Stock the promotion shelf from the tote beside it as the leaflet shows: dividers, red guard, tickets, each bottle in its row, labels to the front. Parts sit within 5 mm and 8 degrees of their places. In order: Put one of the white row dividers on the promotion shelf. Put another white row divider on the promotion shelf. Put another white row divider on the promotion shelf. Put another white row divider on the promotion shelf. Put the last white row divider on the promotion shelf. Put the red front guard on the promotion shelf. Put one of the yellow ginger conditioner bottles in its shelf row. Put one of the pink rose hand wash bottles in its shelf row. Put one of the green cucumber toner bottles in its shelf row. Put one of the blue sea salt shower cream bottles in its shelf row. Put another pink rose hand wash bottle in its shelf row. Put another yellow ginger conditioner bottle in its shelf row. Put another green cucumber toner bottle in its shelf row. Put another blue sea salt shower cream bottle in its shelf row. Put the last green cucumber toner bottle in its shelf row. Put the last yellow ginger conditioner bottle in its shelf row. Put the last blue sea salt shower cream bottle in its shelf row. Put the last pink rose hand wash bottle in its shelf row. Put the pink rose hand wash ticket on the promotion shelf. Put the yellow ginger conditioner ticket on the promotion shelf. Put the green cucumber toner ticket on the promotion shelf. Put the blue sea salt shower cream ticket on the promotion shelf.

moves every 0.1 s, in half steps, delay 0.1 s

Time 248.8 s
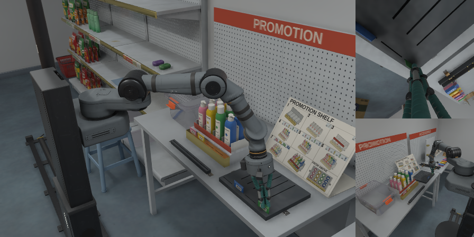C527 R576728506513597478586500550007e530611530

hold
hold
hold
hold
R500478500
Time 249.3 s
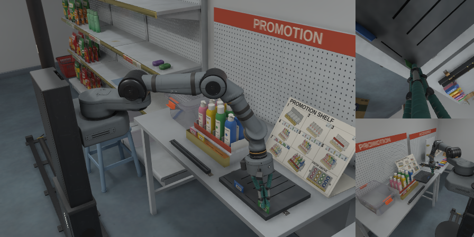C527 R576728506513597477586500550006e530611530

R500454503
R494430511
R486422526
R472442554497500500500
R459472585
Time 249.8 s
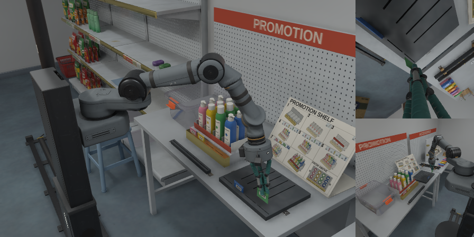C527 R573712512514596477586499551006e527594535

R452490604496500499500
R449496604
R449496604499502499500
R449496598499502499500
R449498601
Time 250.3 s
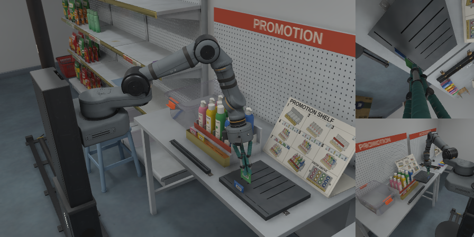C527 R560710540517595475586498551006e524586559

R449498601497502500500
R449498601496502499500
R449496601497500497500
R449496601499500499500
R450496600499500499500
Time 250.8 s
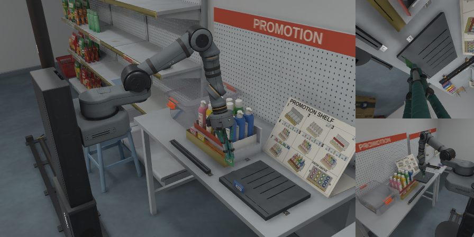C527 R547709568519594472586498551006e518583584

R452498601499502499500
R450496602499500499500
R452496601497500497500
R452496601
R453498600497500500500
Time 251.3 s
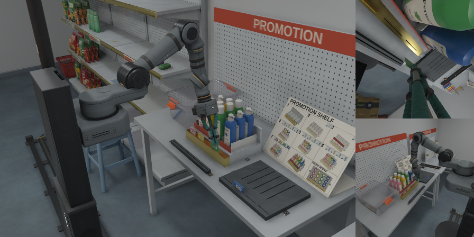C527 R534708596521593470586497550006e505582609

R459500597499500499500
R484514582499500499500
R511528561
R526534536
R524528518
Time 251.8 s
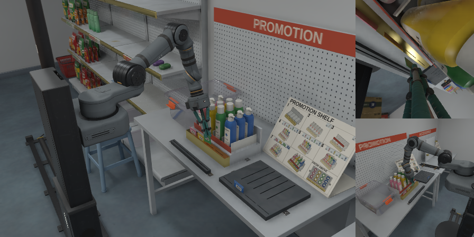C527 R532713615521592468587498550006e498590622

R513516507
R506504503
hold
hold
hold
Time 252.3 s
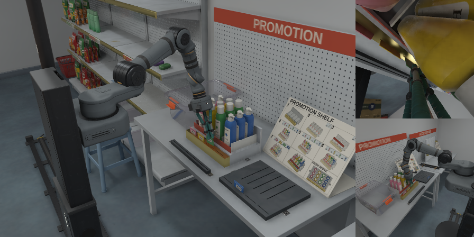C527 R534715616521593469586497550006e499593623

R503504497499500499500
R504508496
R503510497
R501508499
R499504499
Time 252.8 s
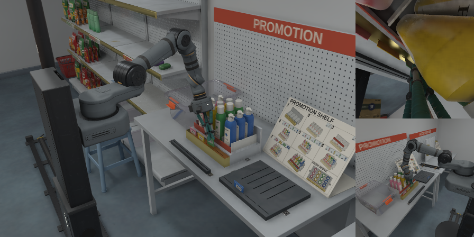C527 R534716615522592468586497550006e500594623

R496502499501500499500
R494504497
R494504497
R491504497
R491506497
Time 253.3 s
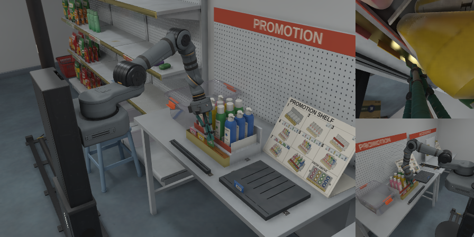C527 R533717615523592469586495550006e500594623

R494506500
R500506503
R500506506
R501506507501500501500
R503506506506498503500
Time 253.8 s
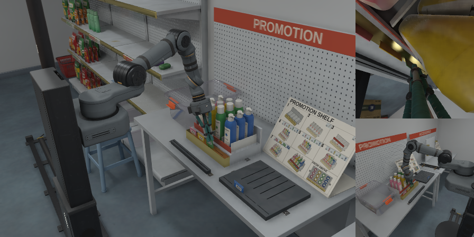C527 R533718616522592469586496550006e500596624

R503508500509498506500
R506508497511500506500
R506510497511500506500
R506510497510500504500
R504510499506500503500
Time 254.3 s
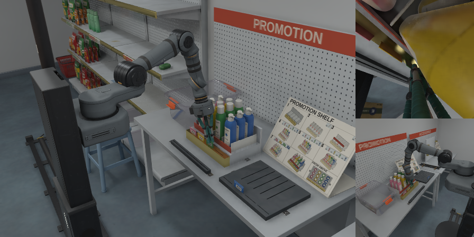C527 R534721615517596477586496550006e504595619

R504506499
hold
hold
R501500501500500500500
hold
hold
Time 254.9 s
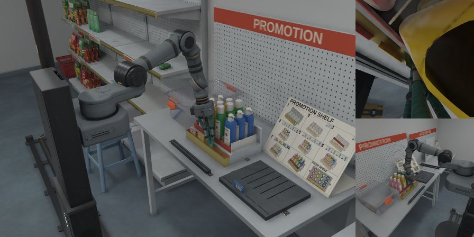C527 R534721615516596479586497550006e504595618

hold
R501500501500500500512
hold
hold
hold
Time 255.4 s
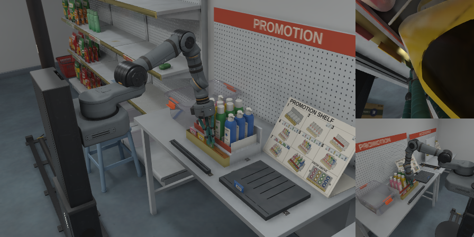C527 R534721615516596479586497550018e504595618

hold
hold
R500496500
R500482497
R496466490
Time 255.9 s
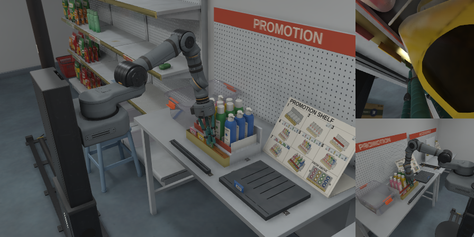C527 R534719615516596479586497550018e504593618

R488456469
R489460445504500501503
R508478421510500507500
R527494406514500511506
R534500408516500513500
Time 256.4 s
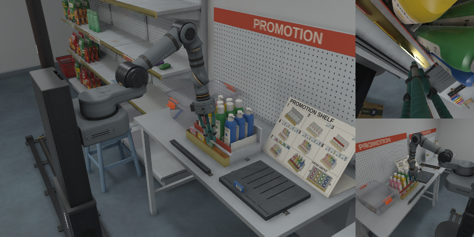C527 R536711597511598487586497550024e509583602

R533500412514500511500
R527500420514500511500
R527500426514500511500
R529500428514498508500
R530500418516498510503
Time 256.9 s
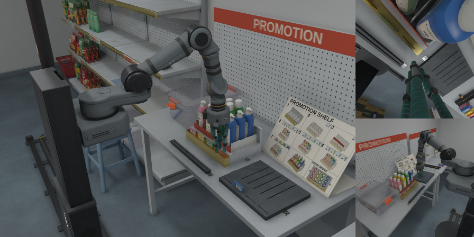C527 R544711576502600500587498550024e520582574

R533498409519500513503
R536496403523500514500
R537498405521498512500
R537500405519498513500
R534506410516498510500
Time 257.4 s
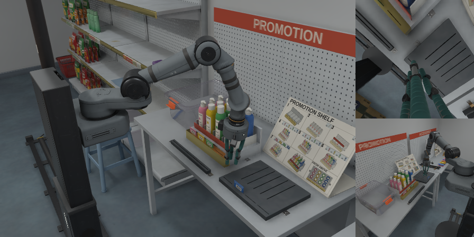C527 R553711550490598518587500550027e526589543

R529524422511500506500
R521542442506500503500
R511544472501500501500
R504536490
R501520499
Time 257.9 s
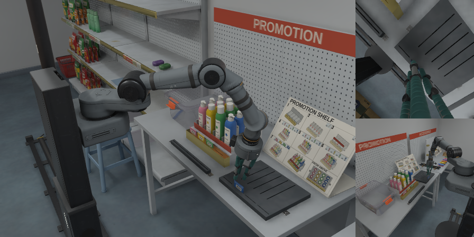C527 R557719540487597522586501550027e529603531

hold
hold
hold
R497516503
R493530504
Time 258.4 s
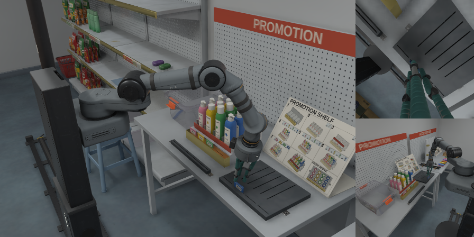C527 R557721540487597522587500550027e529604531

R494534503
R499530501
R500518500
R500506500
hold
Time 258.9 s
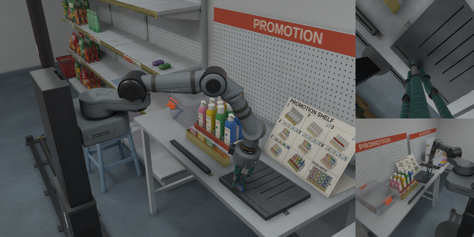C527 R556728540487597522586500550027e530609531

R500500500500500500473
hold
hold
hold
hold
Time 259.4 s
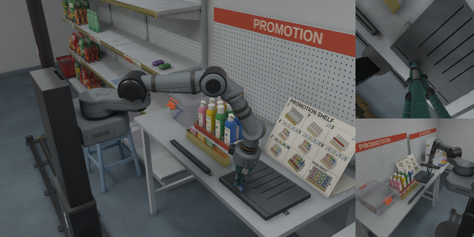C527 R556728540487597521586500550008e530610531

hold
hold
hold
hold
hold
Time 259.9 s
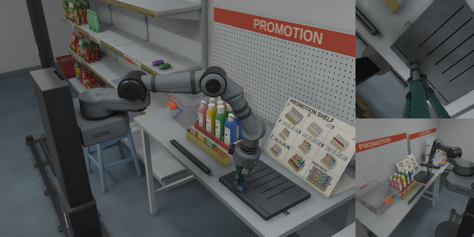C527 R556728540487597522586500550006e530610531

R500482500
R499460501
R497436506
R493426518501500501500
R482440550503500503500
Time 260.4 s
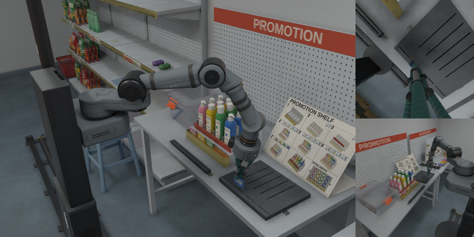C527 R555715542488597522587499550006e528598532

R470462580504500504500
R464482597507498504500
R464490599507498504500
R464492599506500503500
R464492599506500503500
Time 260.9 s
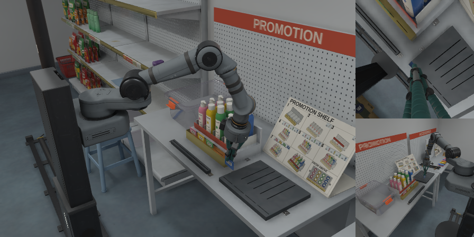C527 R547709566486595526586499550006e526589547

R464492599506500503500
R464492599507500504500e488490555
R466494598506500503500
R473498591507500501500
R495512574
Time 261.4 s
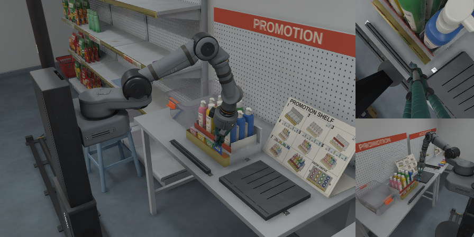C527 R538708593484594530587499550006e523586564

R520526554504500501500
R529532531
R524528512
R513514504
hold
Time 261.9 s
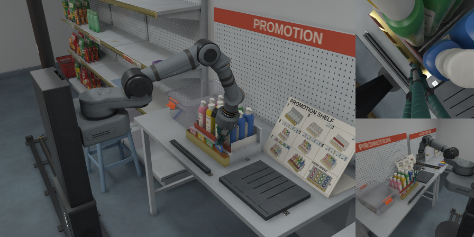C527 R543714601483593532586499550006e526595569

hold
R500500500
R500502500
R499506501
R499508504501500501500
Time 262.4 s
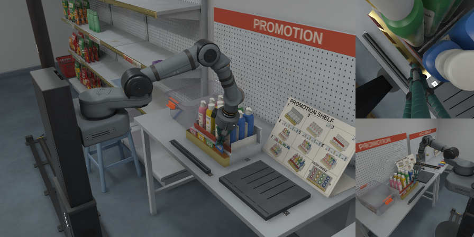C527 R542715601483593532587498550006e526595569

R500508503
R500506500
R497504497
R496504496
R494504497
